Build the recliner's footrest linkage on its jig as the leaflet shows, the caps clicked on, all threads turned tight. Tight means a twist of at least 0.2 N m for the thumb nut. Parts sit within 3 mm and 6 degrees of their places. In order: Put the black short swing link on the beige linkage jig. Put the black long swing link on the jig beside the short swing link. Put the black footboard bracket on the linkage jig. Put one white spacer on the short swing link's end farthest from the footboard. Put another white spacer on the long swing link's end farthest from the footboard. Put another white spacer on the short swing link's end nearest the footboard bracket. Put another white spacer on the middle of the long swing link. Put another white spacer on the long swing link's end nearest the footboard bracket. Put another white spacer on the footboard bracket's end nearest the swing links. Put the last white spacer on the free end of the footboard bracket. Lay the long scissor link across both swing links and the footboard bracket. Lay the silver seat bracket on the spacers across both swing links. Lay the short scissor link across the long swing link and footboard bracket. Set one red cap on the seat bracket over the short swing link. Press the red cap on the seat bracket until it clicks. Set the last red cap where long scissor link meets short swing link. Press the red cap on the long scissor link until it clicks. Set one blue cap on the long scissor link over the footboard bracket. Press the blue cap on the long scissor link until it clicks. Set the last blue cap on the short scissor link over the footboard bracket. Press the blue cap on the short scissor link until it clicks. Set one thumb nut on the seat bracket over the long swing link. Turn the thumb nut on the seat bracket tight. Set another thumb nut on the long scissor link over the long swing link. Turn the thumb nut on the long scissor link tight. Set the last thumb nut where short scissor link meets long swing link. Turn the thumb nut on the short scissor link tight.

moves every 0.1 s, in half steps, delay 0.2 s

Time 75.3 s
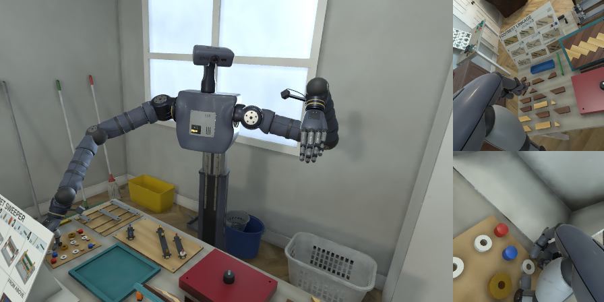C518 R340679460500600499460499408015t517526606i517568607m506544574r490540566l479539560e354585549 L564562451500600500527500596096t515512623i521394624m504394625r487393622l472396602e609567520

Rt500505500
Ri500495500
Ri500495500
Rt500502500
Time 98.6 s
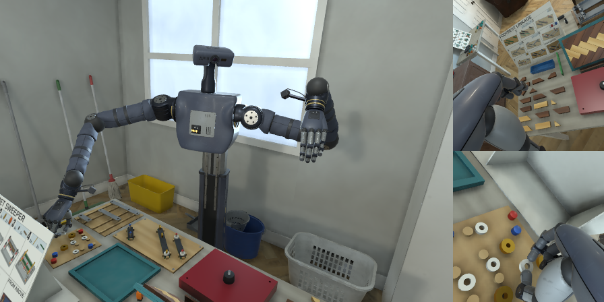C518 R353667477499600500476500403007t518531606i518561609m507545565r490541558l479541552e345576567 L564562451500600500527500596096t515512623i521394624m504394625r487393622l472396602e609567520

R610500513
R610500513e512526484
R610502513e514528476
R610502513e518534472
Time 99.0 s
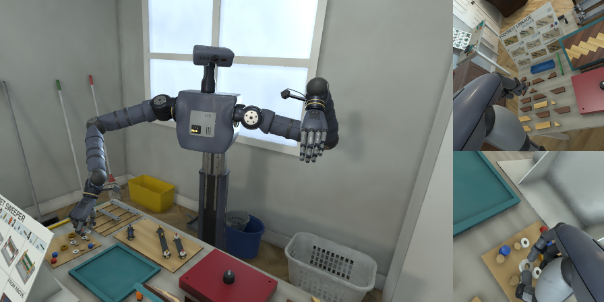C518 R374667480499600500476500403007t518531606i518561609m507545565r490541558l479541552e347581566 L564562451500600500527500596096t515512623i521394624m504394625r487393622l472396602e609567520

R610502513e524540468
R610500513e528542464
R610500513e534546460
R610502513500500500500t499502499i501494496r500501499e540548456
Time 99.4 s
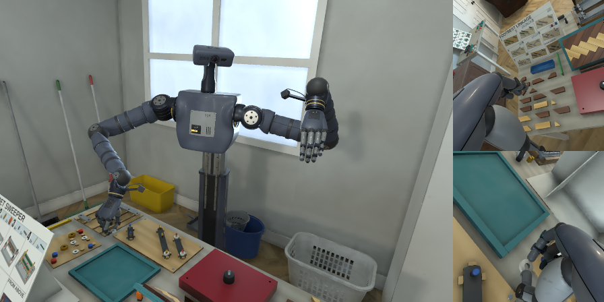C518 R402667483499600500476500403007t518531606i518561609m507545565r490541558l479541552e353590559 L564562451500600500527500596096t515512623i521394624m504394625r487393622l472396602e609567520

R610502513e548550454
R608502515e554550454
R602502513
R590504511
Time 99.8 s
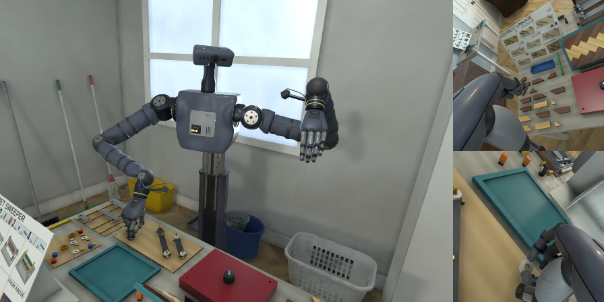C518 R426667486499600500476500403007t518531607i518561608m507545565r490542557l479541552e363600550 L564562451500600500527500596096t515512623i521394624m504394625r487393622l472396602e609567520

R564510506
R538512504
R518510504
hold
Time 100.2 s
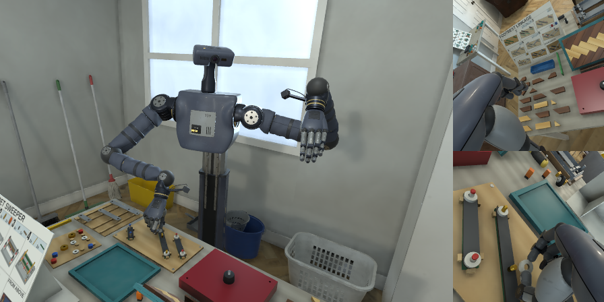C518 R440669487499600500476500403007t518531607i518561608m507545565r490542557l479541552e373608544 L565562451500600500527500596096t515512623i521394624m504394625r487393622l472396602e609567520

R500500500
hold
R498500498502500498500
R496500496510500492500
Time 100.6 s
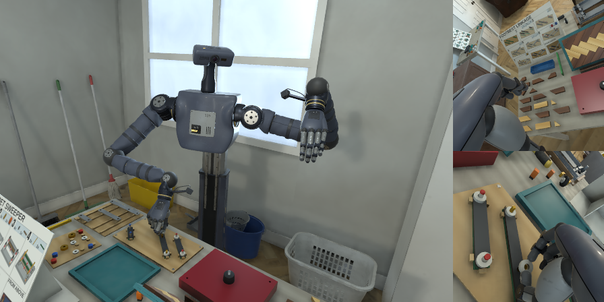C518 R441669488499600500476500403007t518531607i518561608m507545565r490542557l479541552e374609544 L564562451500600500527500596096t515512623i521394624m504394625r487393622l472396602e609567520

R494500496518500486500e486482492
R496500496512500490500
R498502498
R500504500
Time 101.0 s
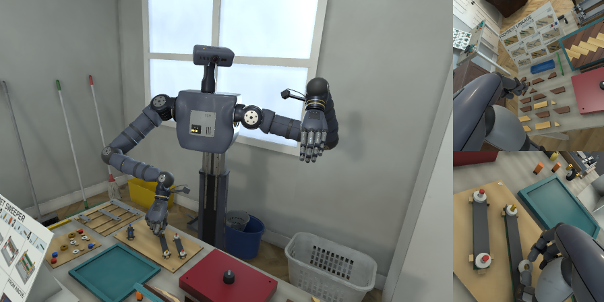C518 R441670487506599509477510403007t518531607i518561607m507545565r490542557l479541552e371606543 L564562451500600500527500596096t515512623i521394624m504394625r487393622l472396602e609567520

R500506502
R500510502
R498512500
R498514500t499504498i501495499
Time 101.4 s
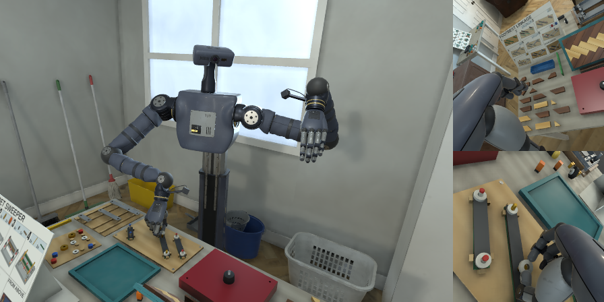C518 R441671487506599509477510403007t518531607i518561607m507545565r490542557l479541552e372607544 L564562451500600500527500596096t515512623i521394624m504394625r487393622l472396602e609567520

R500514500
R500514500
R500512500
R500508500
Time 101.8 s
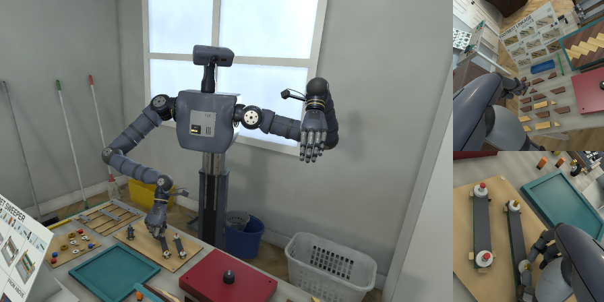C518 R440674487506599509477510403007t517531607i518561608m507545565r490542557l479541552e372608544 L564562451500600500527500596096t515512623i521394624m504394625r487393622l472396602e609567520

R500502500
hold
hold
hold
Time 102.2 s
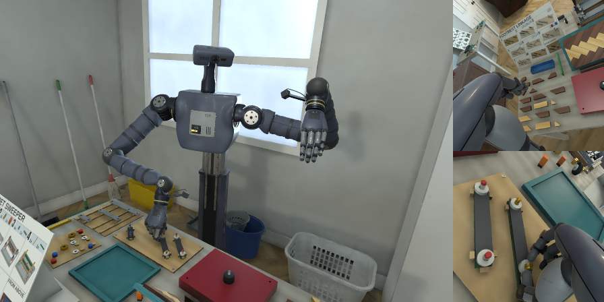C518 R441675487506599509477510403007t517531607i518561609m507545565r490542557l479541552e373608544 L564562451500600500527500596096t515512623i521394624m504394625r487393622l472396602e609567520

hold
Rt500503498i501496497
Rt500501499i500498499
Rt500499500i500501500
Rt500498500i500502500
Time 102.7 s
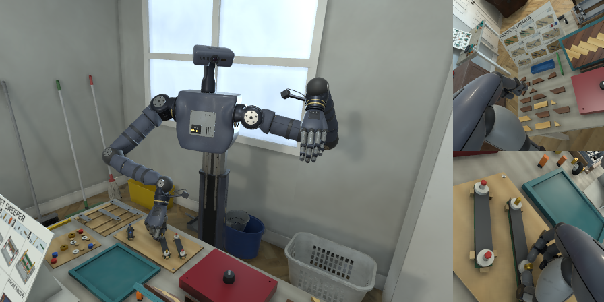C518 R441675487506599509477510403007t517531607i518561608m507545565r490542557l479541552e373608544 L564562451500600500527500596096t515512623i521394624m504394625r487393622l472396602e609567520

Rt500496500i500504500
Rt499495500i499507500m500500501r500500501l500500501
Rm500499505r500499504l500499504
Rt500498500m500500506
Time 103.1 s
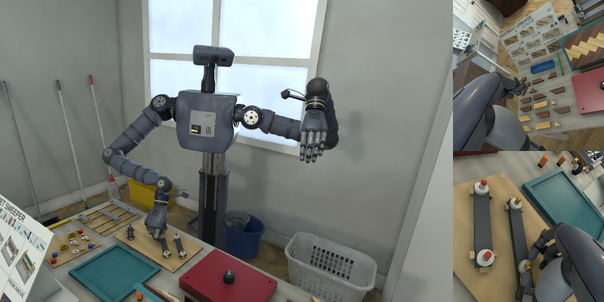C518 R440675487506599509476510403013t517527607i518565608m507545565r490542557l478541552e373608544 L564562451500600500527500596096t515512623i521394624m504394625r487393622l472396602e609567520

R500498500i500501499m500500506l500500502
R500488500m500499505r500500502l500500502
R500474500t500501500r500500502
R490466498r500500502
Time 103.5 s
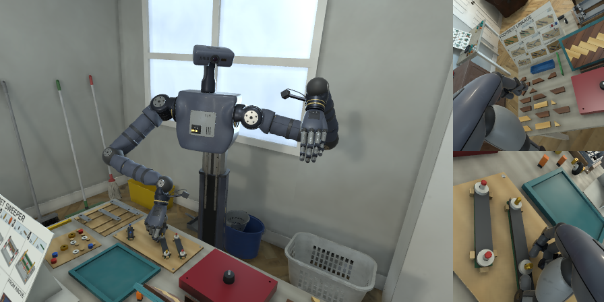C518 R441674487506599509477510403016t517525607i517568608m507544572r490541561l478540556e372608544 L564562451500600500527500596096t515512623i521394624m504394625r487393622l472396602e609567520

R478466494r500500502l500500502
R454476486500496500500r500500502e466466506
R428486477498492502500l501500501e454456516
R410494471498490502500r500499501l501500501e450454526
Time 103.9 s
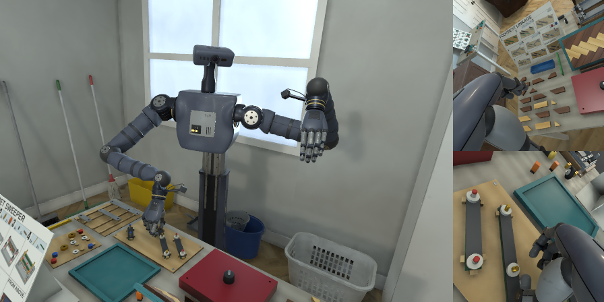C518 R435667486506599509478510403015t517526607i517568607m507543574r490541564l478540558e368603545 L564562451500600500527500596096t515512623i521394624m504394625r487393622l472396602e609567520

R404498469496490502500r500499501e454454530
R400500467496490502500l500499501
R400500469496490502500r500500501
R402498467496490502500
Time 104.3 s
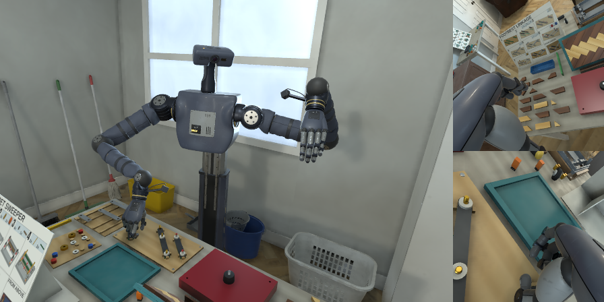C518 R415667479504600507485507401015t517526607i517568607m507543574r490540565l479539559e358593551 L564562451500600500527500596096t515512623i521394624m504394625r487393622l472396602e609567520

R402500469496490502500
R400500469496490502500
R400500469496490502500e482466510
R400498467494490502500e484464504
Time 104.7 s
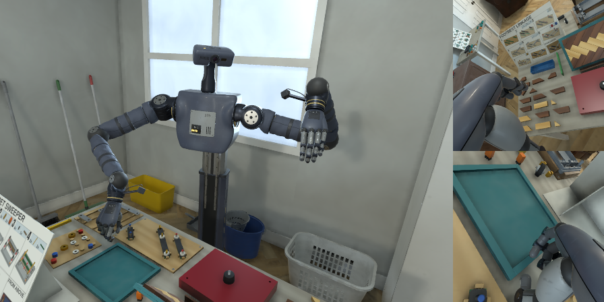C518 R393667472502600504493504400015t517526607i517568607m507543574r490540566l478539560e352586556 L564562451500600500527500596096t515512623i521394624m504394625r487393622l472396602e609567520

R402500469496492500500
R410506473496492500500
R424510475496492502500
R448518482498494502500
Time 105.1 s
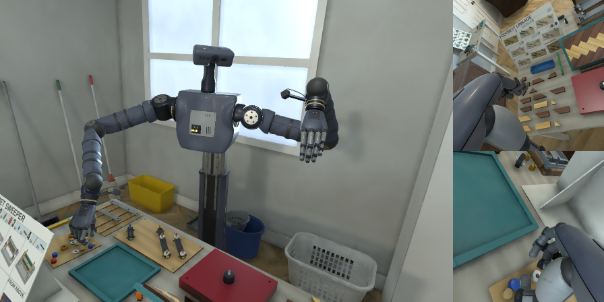C518 R372667465501600501500501400015t517526607i517568607m507543574r490540566l478539560e349579555 L564562451500600500527500596096t515512623i521394624m504394625r487393622l472396602e609567520

R472522490
R488516496
R496506500498500500500
hold
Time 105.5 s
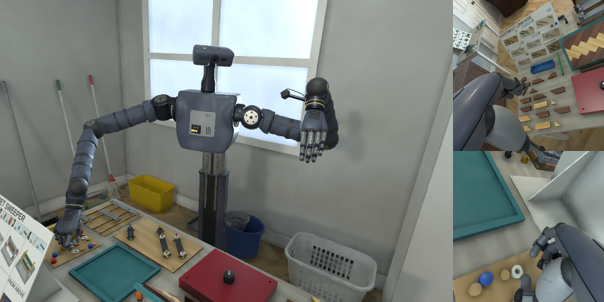C518 R364671462500600500502500400015t517526607i517568607m507543574r490540566l478539560e350579552 L564562451500600500527500596096t515512623i521394624m504394625r487393622l472396602e609567520

hold
R502510502
R502520502502500502500
R500528500
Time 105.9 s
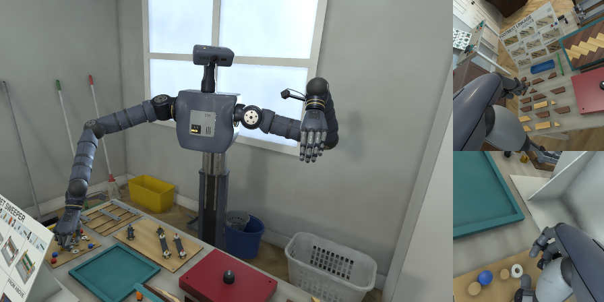C518 R364672462500600500502500400015t517526607i517568607m507543574r490540566l478539560e351580552 L564562451500600500527500596096t515512623i521394624m504394625r487393622l472396602e609567520

R498532500
R500530502
R500520502
hold
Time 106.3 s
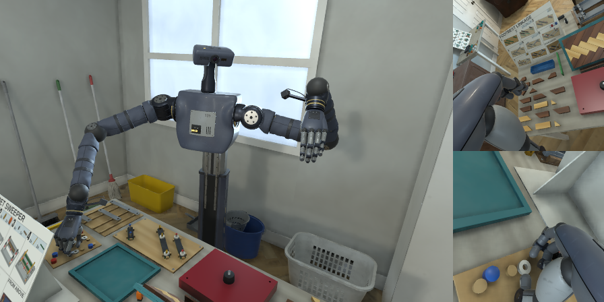C518 R364678463500600500503500400015t517526607i517568607m507543574r490540566l478539560e353583550 L564562451500600500527500596096t515512623i521394624m504394625r487393622l472396602e609567520

R500502500
Rt500499499
Rt500505499i500495500
Rt500505500
